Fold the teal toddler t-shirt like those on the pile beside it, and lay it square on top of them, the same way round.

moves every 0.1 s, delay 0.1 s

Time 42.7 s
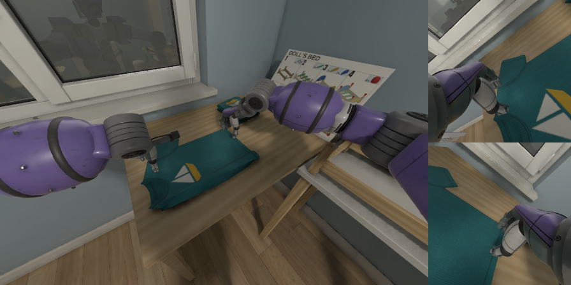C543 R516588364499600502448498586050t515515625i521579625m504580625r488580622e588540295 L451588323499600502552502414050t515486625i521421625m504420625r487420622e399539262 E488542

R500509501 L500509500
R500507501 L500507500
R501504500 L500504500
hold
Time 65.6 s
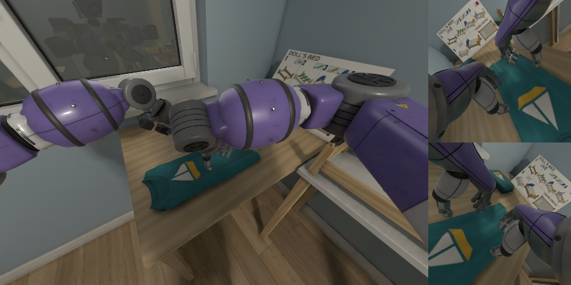C543 R501579319500600501553499585050t515515625i521579625m504579625r488580621e561525306 L482580336500600500407500463050t515486624i521421625m504421626r487420621e411535274 E488542

R496501490500507499500e488497502 L507500503501511499500
R497502491500506499500e487497501 L507502502500510499500
R497501492501505500500e491494501 L505502502500508499500
R498501496500503500500e493495500 L504500501501505500500
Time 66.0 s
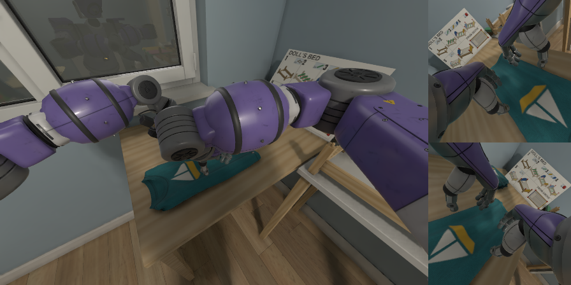C543 R499580315501600502561498579050t515515625i521579625m504579625r488580621e556524306 L485580337501600500402501478050t515486624i521421625m504421626r487420621e416536276 E488542

R499501498 L501501500500502500500
hold
R501500500500500500500
R500500500
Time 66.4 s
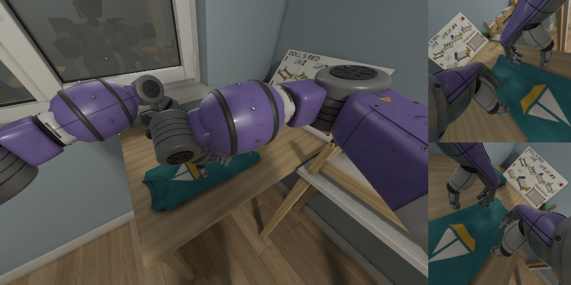C543 R499581314501600502562498578050t515515625i521579625m504579625r488580621e555524306 L485581337502600500402502481050t515486624i521421625m504421626r487420621e416536277 E488542

R500502500 L500502500
R500505500e498496500 L500505500
R500507501e498493500 L500507500
R499508501e497494500 L500508500
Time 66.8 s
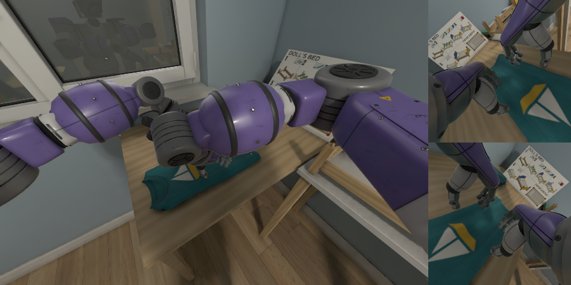C543 R499582314501600502562498578050t515515625i521579625m504579625r488580621e555522306 L485582337502600500402502481050t515486624i521421625m504421626r487420621e416537277 E488542

R500509500e498496500 L500508500
R500510500e497497500 L500510499
R500509501e498497500 L500510499
R499510501e496497500 L500510499
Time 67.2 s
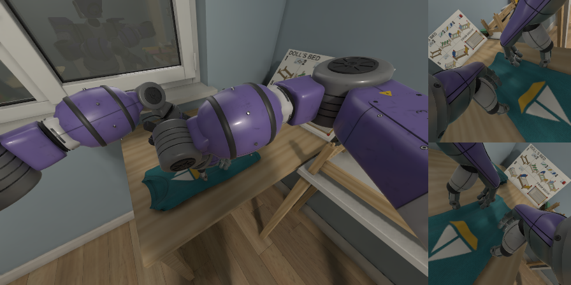C543 R499586314501600502562498578050t515515625i521579625m504579625r488580621e554521306 L485586337502600500402502481050t515486624i521421625m504421626r487420621e416539276 E488542

R499509500500501500500e495496500 L500510500
R500509500e496496500 L500509500
R500507501e498496500 L500507500
R500506500e498497500 L500506499
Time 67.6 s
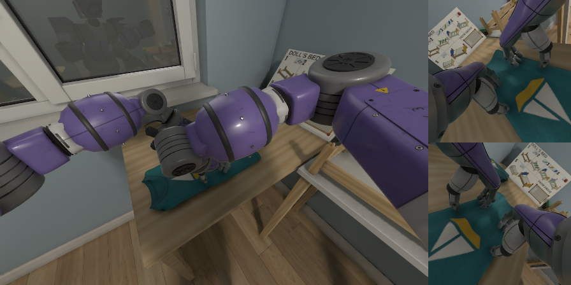C543 R499589314501600502563498578050t515514625i521579625m504579625r488580621e552519306 L485589337502600500402502481050t515486624i521421625m504421626r487420621e417541276 E488542

R500503500e499498500 L500504500
Re500498500 L500502500
hold
hold
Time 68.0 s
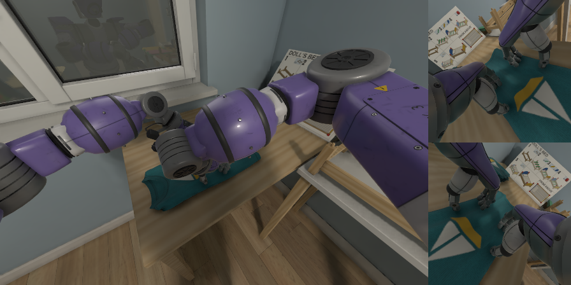C543 R499590314501600502563498578050t515514625i521579625m504579625r488580621e551519306 L485591337502600500402502481050t515486624i521421625m504421626r487420621e417541276 E488542

R500501500
R500502500 L500501500
R500503500 L500503500
R500503500 L500504500
R500503500 L500503500
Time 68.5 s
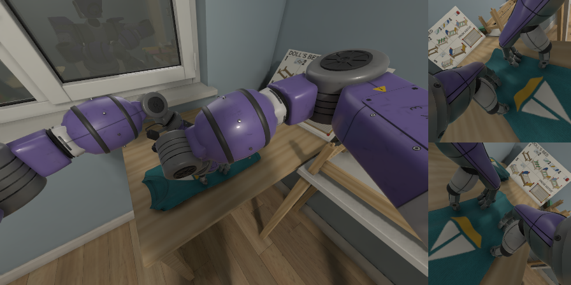C543 R499591314501600502563498577050t515514625i521579625m504579625r488580621e551519306 L485591337502600500402502481050t515486624i521421625m504421626r487420621e417542276 E488542

R500503500 L500503500
R500503500 L500503500
R500503500 L500504500
R500503500 L500503500
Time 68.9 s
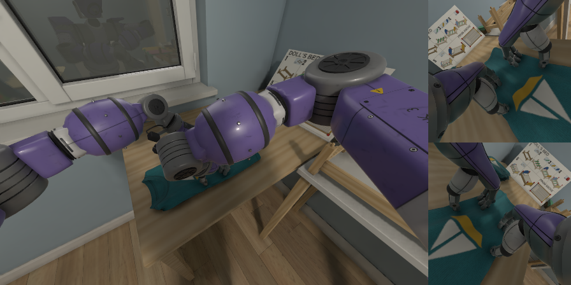C543 R499592314501600502563498577050t515515625i521579625m504579625r488580621e551520307 L485592337502600500402502481050t515486624i521421625m504421625r487420621e417543276 E488542

L500503500
hold
R500502500
L500503500
hold
Rt499499500m500501500
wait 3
R500503501 Lt500499500
hold
L500504500
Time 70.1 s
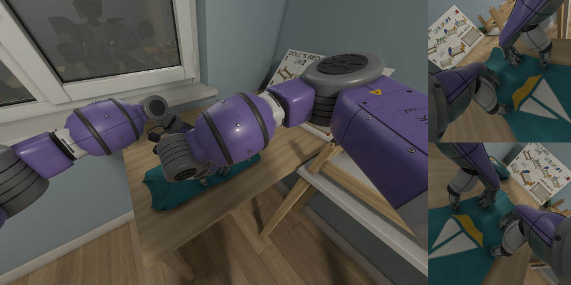C543 R499593315501600502563498577050t515514624i521579625m504579625r488580621e551520307 L485593337502600501402502481050t515486624i521421625m504421625r487420621e417543276 E488542

Rm501501501 Lm500499500
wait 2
Rt500504500i500496500m500497500r500496500 Lt500496500i500504500m500504500r500504500
Rt500505500i500495500m500495500 Lt500495500i500505500m500505500r500505500
Ri500495500r500495500 Li500505500
Rt500505500i500495500m500495500r500496500 Lt500495500i500505500m500505500r500505500
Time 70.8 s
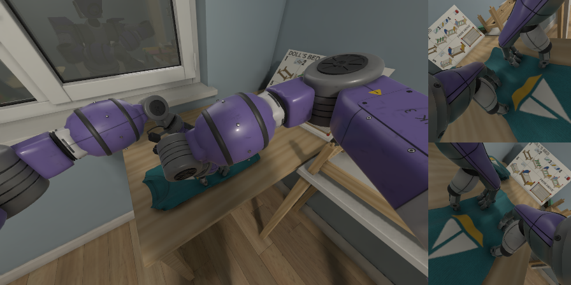C543 R499593315501600502563498577045t515516624i521575625m504576625r488576621e551520307 L485593337502600501402502481045t515485624i521424625m504424625r487424621e417543276 E488542

Ri500495500m500495500r500496500 Li500505500m500505500r500504500
Rt500505500i500495500m500495500r500496500 Lt500495500i500505500m500505500r500504500
Rt500505500i500495500m500495500r500496500 Li500506500m500505500r500504500
Rt500505500i500495500m500495500r500496500 Lt500495500i500506500m500505500r500504500
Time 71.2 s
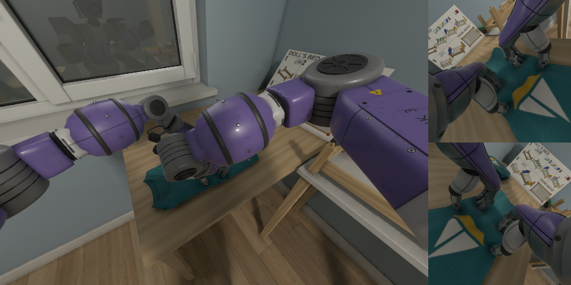C543 R499593315501600502563498577037t515518625i521570625m504571625r488571621e551520307 L485593337502600501402502481037t514482624i521430626m504430625r487429621e417543276 E488542

Rt500506500i500495500m500496500r500496500 Lt501495500i500506500m500505500r500504500
Rt501506500i500495500m500496500r500496500 Lt501494500i500506500m500505500r500504500
Rt501507500i500494500m500496501r500496500 Lt501494500i500506500m500505500r500504500
Rt501507500i500494500m500496501r500496500 Lt500494500i500506500m500505500r500504500
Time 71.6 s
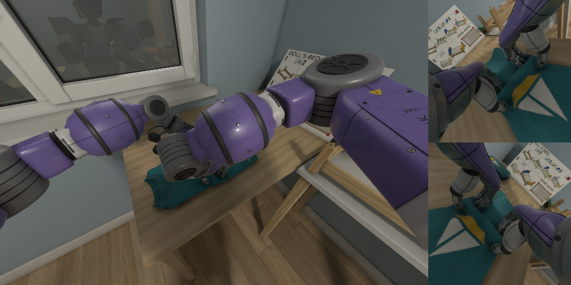C543 R499593315501600502563498578029t515522625i521564626m504566625r488566621e551520307 L486593337502600501402502481028t515479625i521436626m504436625r487434621e417543276 E488542

Rt500507500i500494500m500495500r500496500 Lt500493500i500507500m500505500r500504500
Rt500507500i500494500m500494500r500496500 Lt500493499i500507499m500505500r500504500
Rt500508500i500493500m500494500r500496500 Lt500493499i500508499m500505500r500504500
Rt500508499i500493499m500495500r500496500 L499504500t500493500i500507500m500505500r500504500
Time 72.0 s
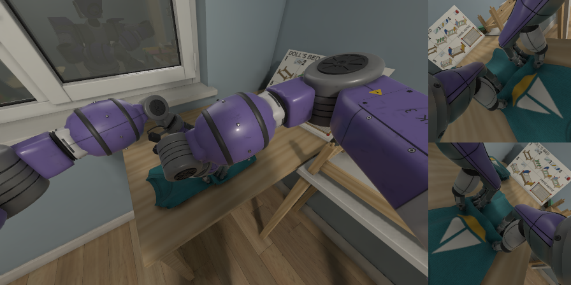C543 R499593315501600502563498577017t515527625i521557626m504560626r488561621e551520307 L486593337502600501402502481016t515473625i521443626m504441625r487439621e417543276 E488542

Rt500509499i500492499m500494500r500496500 Li500506500m500505500r500504500
Rt500509499i500493499m500494500r500496500 L499504500500500500500t500494500i500508498m500505500r500504500
Rt500503499i500493498m499494499r500496500 Lt500492500m500506500r500504500
Rm500494499r500496500 Lt500496499m500506499r500504500
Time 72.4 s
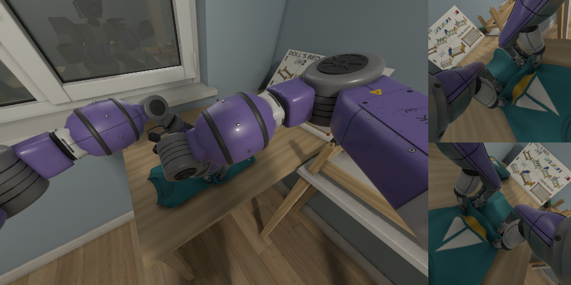C543 R499592315501600502563498577007t515531626i521552626m504555626r488556621e551520307 L486593337502600501402502481008t515470625i522449626m504446626r487444621e417543276 E488542

Ri500498499m500494499r500496500 Li499502499m500507499r500504500
Rm500494500r500496500 L499504500t501484496i498507498m500504498r500508500
Rt501513497i499494498m500497498r500494500 Lt503470490i498515494m501507496
Rt503527491i498486494m500494496 Lt505459481i497522489m501510493
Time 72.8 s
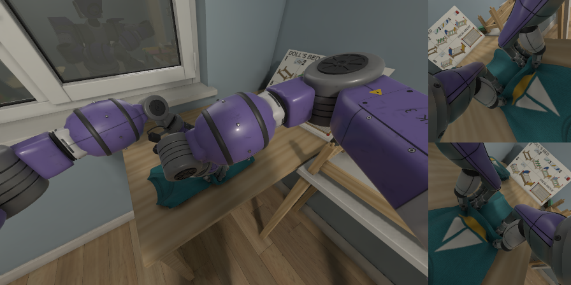C543 R499592315501600502563498577006t515530625i522551626m504551626r488551621e551520307 L486593337502600501402502481004t515468625i521449626m503449626r487450622e417543276 E488542

R500503499t505539483i497479490m501491494 Lt505459480i495523488m501512493
Rt505540481i497478489m501489494 L499504500i493520490
Lt505459480i495523488
Rt505539481i497477488 L499504501
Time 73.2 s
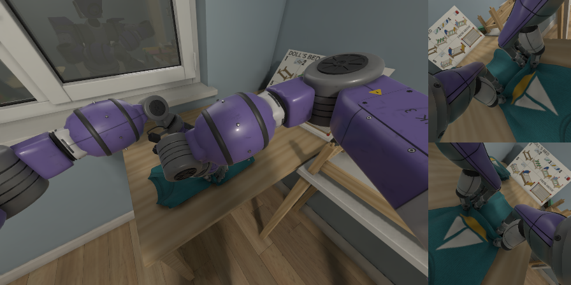C543 R499593315501600502563498577003t515533625i521551626m503551625r487548622e551520307 L486593337502600501402502481001t515466625i522449626m501449625r487453621e417543276 E488542

R501504500m502488494
Rt505539481i497476488 Lm504512494
R500503500 L499505500
hold
Rt505540481m503488494 L499504500
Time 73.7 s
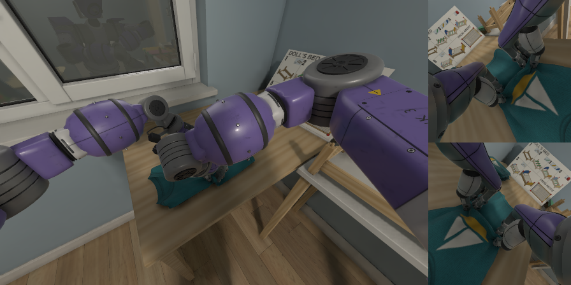C543 R498593315501600502563498577003t514533625i521550626m502551625r487548622e551520307 L486593337502600501402502481002t515466625i522449626m503449626r487453621e417543276 E488542

L500504500
R500504500
R500504501m502487494
R500503501 L500505500
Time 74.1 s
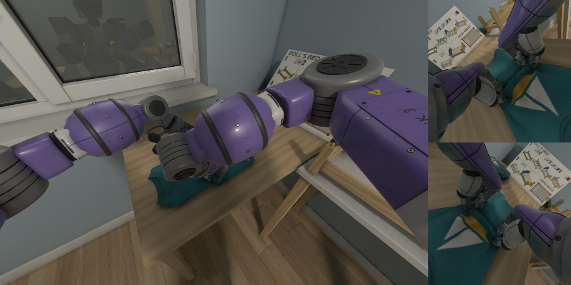C543 R498593315501600502563498577003t515533625i522550626m504552626r487548622e551520307 L486593337502600501402502481002t515466625i522449626m504449626r487453621e417543276 E488542

hold
hold
Rm499487493 L500504499
hold
hold
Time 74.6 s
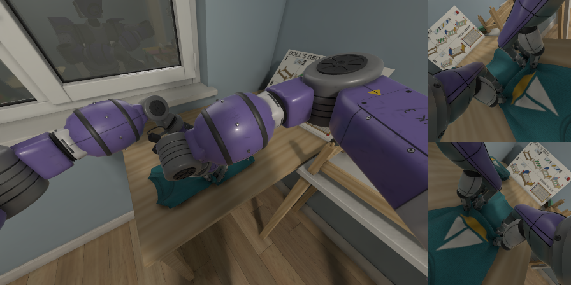C543 R499593315501600502563498577003t515533625i522550626m506551626r488548622e551520307 L486593337502600501402502481002t515466625i522449626m504449626r487453621e417543276 E488542

R500503501
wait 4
R500499501 L500501499
R500496501 L500498499
R500493500e499491499 L500494500
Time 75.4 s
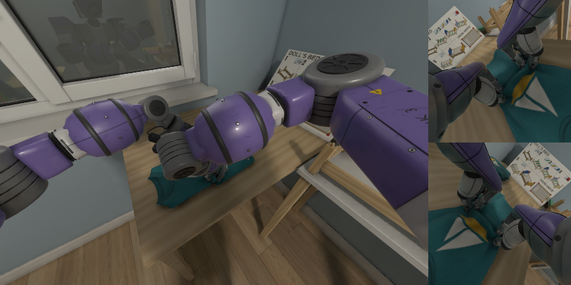C543 R498592315501600502563498578003t515533625i522550625m507552626r488548621e551520306 L486592336502600501402502481002t515466625i522449626m504449626r487453621e417543276 E488542

R500490500e500487499 L500490500
R500487500e498484498 L500487500
R500487500e500483498 L499487500
R499485500 L500485501
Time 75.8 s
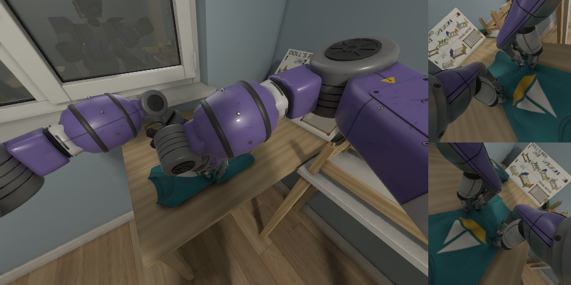C543 R498587315501600502563498578003t515533625i522550626m507552626r488548621e551514306 L486587336502600501402502481002t515466625i522449626m504449626r487453621e416540276 E488542

R500485500 L500486500
R500484500e501485497 L500485500
R500484500e499477495 L500483500
R500483500e500479495 L500483500
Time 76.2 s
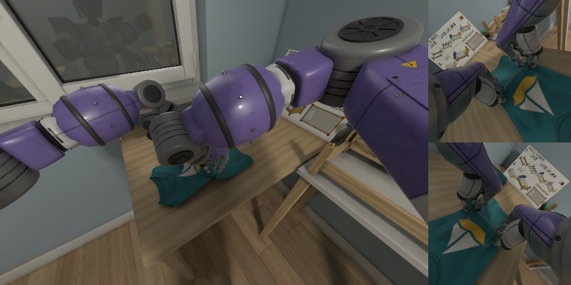C543 R498580315501600502563498577003t515533625i522550626m507552626r488548621e551507304 L486581336502600501402502481002t515466625i522449626m504449626r487453621e416537276 E488542

R500483500 L500483500
R500482500 L500482500
R500482500 L500482500
R500482500 L500481500
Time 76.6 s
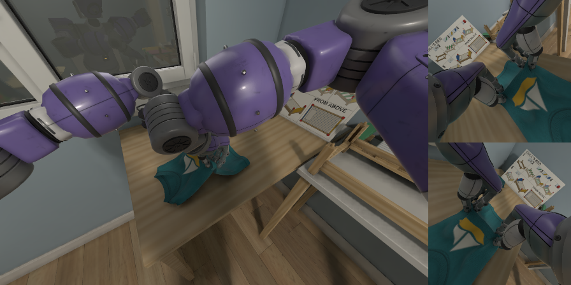C543 R498573315501600502563498577003t515533625i522550626m507552626r488548621e552502303 L486574336502600501402502481002t515466625i522449626m504449626r487453621e416534277 E488542

R500482500 L500482500
R500481500 L500482500
R500481500 L500481501
R500482500 L500481500
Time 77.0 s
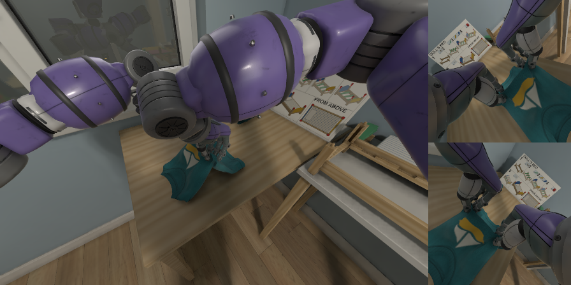C543 R498565315501600502563498578003t515533625i522550626m507552626r488548621e553498302 L486566336502600501402502481002t515466625i522449626m504449626r487453621e416530277 E488542

R500482500e503488495 L500482500e500488500
R500482500e503488495 L500482500
R500482500e503489495 L500483500
R500483500 L501482500
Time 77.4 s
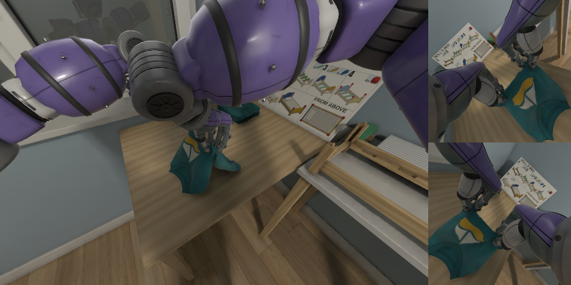C543 R498558315501600502563498578003t515533625i522550626m507552626r488548621e554494300 L486559336502600501402502481002t515466625i522449626m504449626r487453621e416526278 E488542

R500484500 L500483500
R500484500 L499484500
R500484500 L499485500
R500486500 L500486500
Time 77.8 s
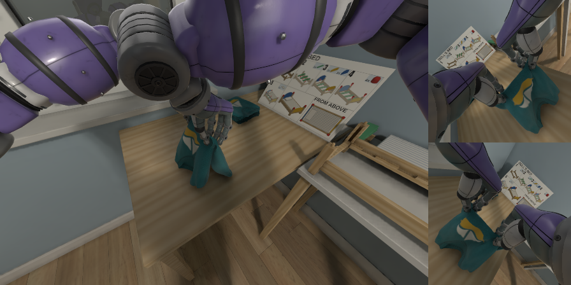C543 R498551315501600502563498578003t515533625i522550626m507552626r488548621e555491298 L486552336502600501402502481002t515466625i522449626m504449626r487453621e417522278 E488542

R500487500 L501486500
R500488500 L501488500
R500488500 L500489500
R500490500 L500490500
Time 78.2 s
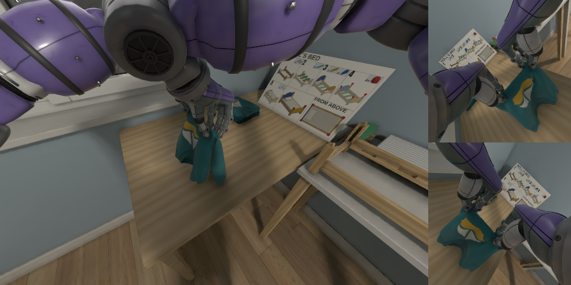C543 R498546315501600502563498577003t515533625i522550626m507552626r488548621e556488297 L486546336502600501402502481002t515466625i522449626m504449626r487453621e418520278 E488542

R500492500 L500491500
R500494500 L500494500
hold
hold
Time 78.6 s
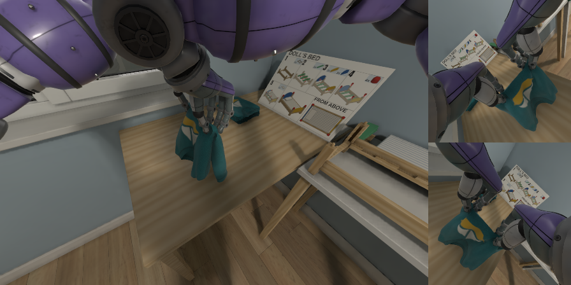C543 R498543315501600502563498578003t515533625i522550626m507552626r488548621e556488296 L486544336502600501402502481002t515466625i522449626m504449626r487453621e419519278 E488542

hold
hold
hold
B502497501
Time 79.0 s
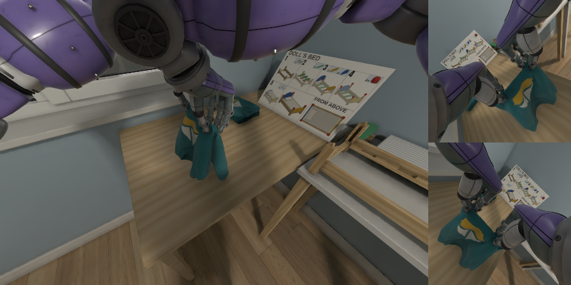C543 R498543315501600502563498577003t515533625i522550626m507552626r488548621e556488296 L486544336502600501402502481002t515466625i522449626m504449626r487453621e419519278 E488542

B507492504
B512486507
B516481509
B520476510
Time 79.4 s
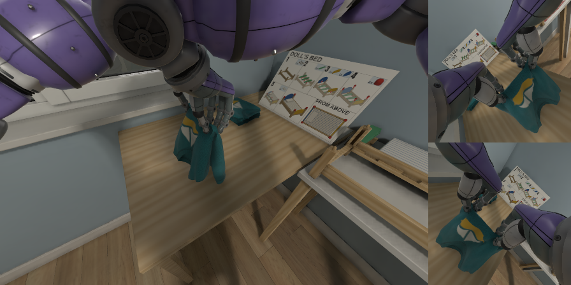C543 R498543315501600502563498577003t515533625i522550626m507552626r488548621e556488296 L486544336502600501402502481002t515466625i522449626m504449626r487453621e419519279 E488542

B524472512
B526469514
B529466516
B531464517
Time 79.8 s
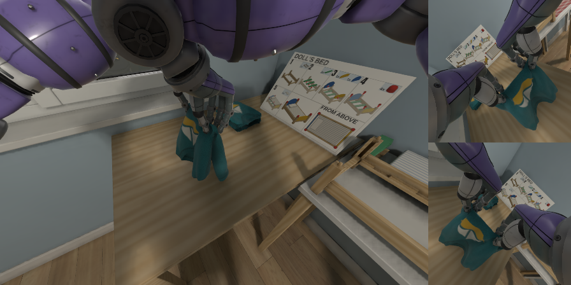C543 R498543315501600502563498577003t515533625i522550626m507552626r488548621e556488297 L486544336502600501402502481002t515466625i522449626m504449626r487453621e419519279 E488542

B532463517
B532462517
B532462517
B531463517
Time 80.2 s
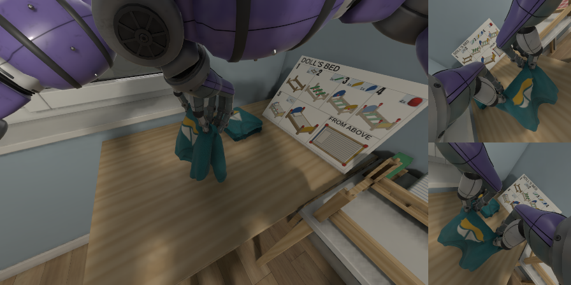C543 R498543315501600502563498577003t516533625i522550626m507552626r488548621e556488296 L486544336502600501402502481002t515466625i522449626m504449626r487453621e419519278 E488542

B530465516
B527469515
B524472513
B520476511
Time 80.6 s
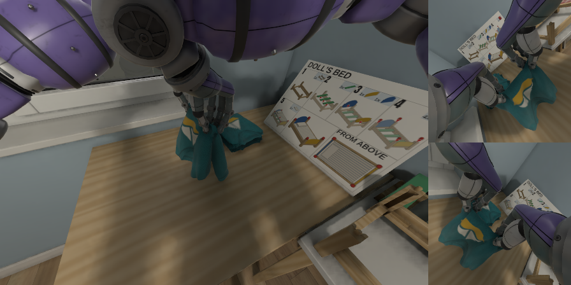C543 R498543315501600502563498577003t516533625i522550626m507552626r488547621e556488296 L486544336502600500402502481002t515466625i522449626m504449626r487453621e419519278 E488542

B516481509
B512486507
B507491504
hold
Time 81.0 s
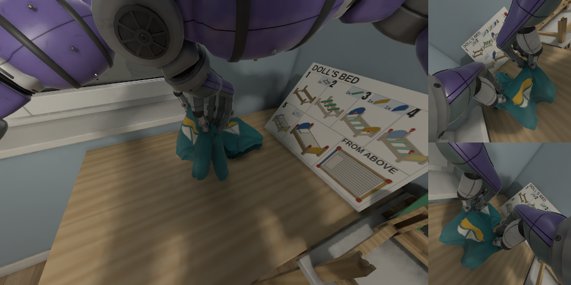C543 R498543315501600502563498577003t516533625i522550626m507552626r488547621e556488296 L486544336502600500402502481002t514466625i522449626m504448626r487453621e419519278 E488542

hold
hold
hold
hold
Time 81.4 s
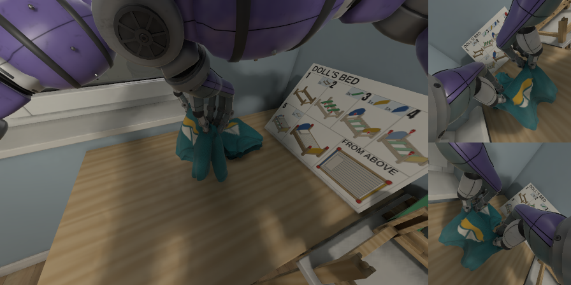C543 R498543315501600502563498577003t516533625i522550626m507552626r488547621e556488296 L486544336502600501402502481002t514466625i522449626m504448626r487453621e419519279 E488542

hold
hold
hold
hold
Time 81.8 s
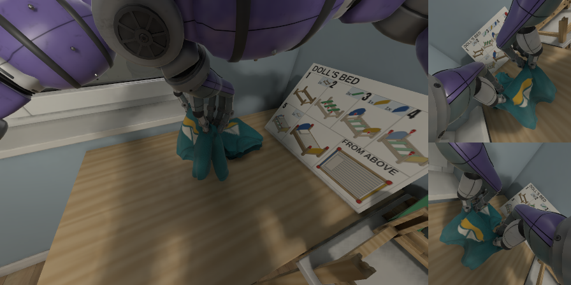C543 R498543315501600502563498577003t516533625i522550626m507552626r488547621e556488296 L486544336502600501402502481002t514466625i522449626m504448626r487453621e419519278 E488542

R504500499500498500500 L502499499500497500500
R508500498500495500500 L504498497500495500500
R511499497500493501500 L506498495500494500500
R512499498500493501500 L507498495500493501500
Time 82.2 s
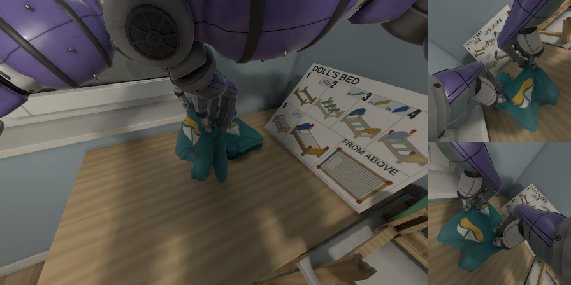C543 R501543314501600502559498581003t516533625i522550626m507552626r488547621e560488296 L487544335502600501403502475002t514466625i522449626m504448626r487453621e418518278 E488542

R513498499499493500500 L507498495500492501500
R513498499499492500500 L508498494500492500500
R514498499499491501500 L508499494500491500500
R515498499499490501500 L509499494499490501500
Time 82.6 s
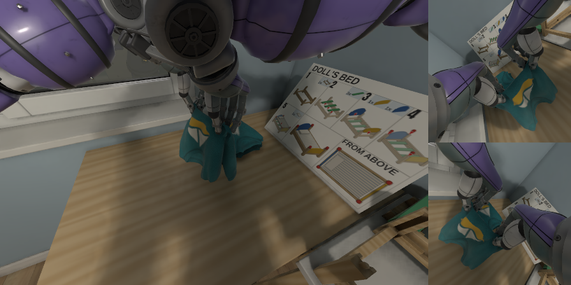C543 R507543314500600501549499587003t516533625i522550626m507552626r488547621e569489294 L490543333501600501407501464002t514466625i522449626m504448626r487453621e416517277 E488542

R516499499499490501500 L509498494499490501500
R517499500500490500500 L510498493499490501500
R517499500499489500500 L510498493499489500500
R517498501499488501500 L511498493499489500500
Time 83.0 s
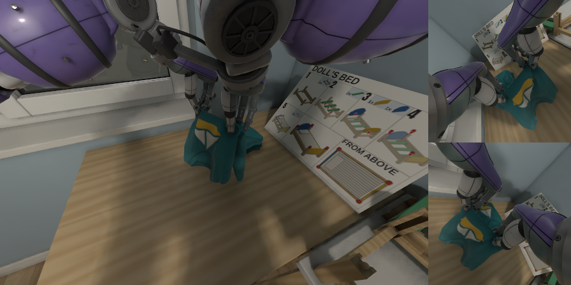C543 R513542314499600500535500594003t517533625i522550626m507551626r488547621e581492292 L494542330500600499413499450002t514466625i522449626m504448626r487453621e416514277 E488542

R517498502499488501500t503540480 L511498494499488501500e503487499
R518499503499488501500 L512499494499488501500
R517499503499488501500 L511499495499488501500
R517499504499488501500e527520489 L511500495499487501500
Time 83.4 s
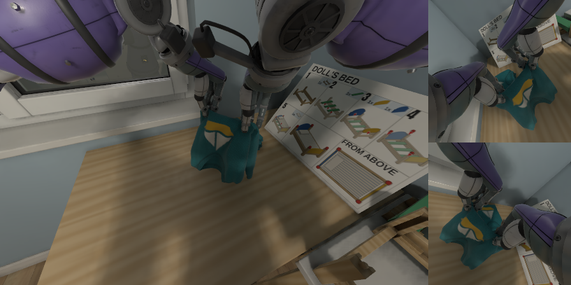C543 R520542315498600498518502598002t517533625i522550626m507551626r488547621e593497287 L499542327499600498423498436002t513466625i522449626m504448626r487453621e418510277 E488542

R517499505499487500500 L512499495499487501500
R518500506498487500500 L513499495499487500500
R518499507498487501500 L513499495499487500500
R518499507498487501500 L514499495498486501500
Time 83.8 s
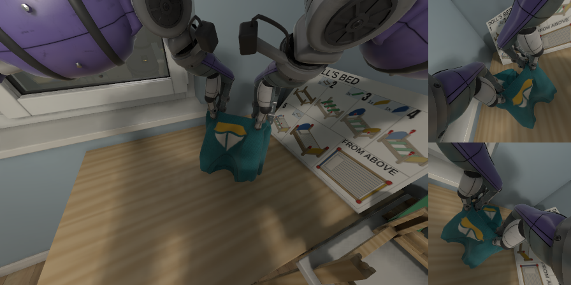C543 R528541317498600496499504600002t518533625i522550626m507551626r488547621e603504281 L504541325499600496437496422002t513466625i522449626m504448626r487453621e422506277 E488542

R517499507498486501500 L514499496498486501500
R517500507498486501500 L514499496498487501500
R517500507498487500500 L514500496498487500500e518488503
R516500508498487500500 L514500497498487500500e517488502
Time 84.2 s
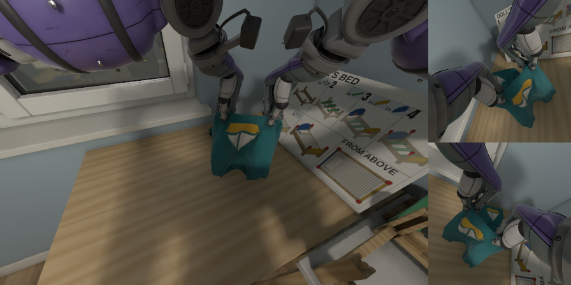C543 R535541320498600492480507598002t518533625i522550626m506550626r488547621e610510274 L510541323499600493453493412002t513466625i522450626m504448626r487453621e429501279 E488542

R515499509498487500500 L514499497498487500500
R514500509498487500500 L513500498498487500500
R513500510498487500500t502540480 L513500498498487500500
R512500510498487500500 L513500499498487500500
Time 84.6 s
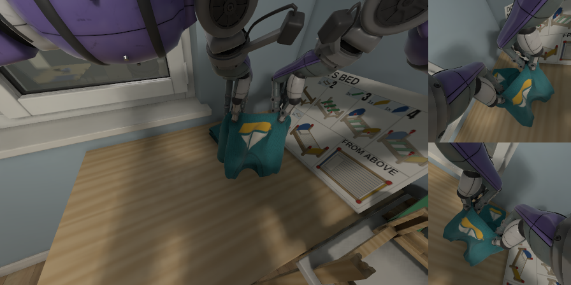C543 R541541323500599489462510592002t519533625i522550626m506550625r488547621e613513271 L516541322501599490471490405002t512466625i522450626m504448626r487453621e436498280 E488542

R512500510498487500500 L513500500498487500500
R512500510498488500500 L513500500498488500500
R510500511498489500500 L512500501498489500500
R509501511498489499500 L512501501498489500500
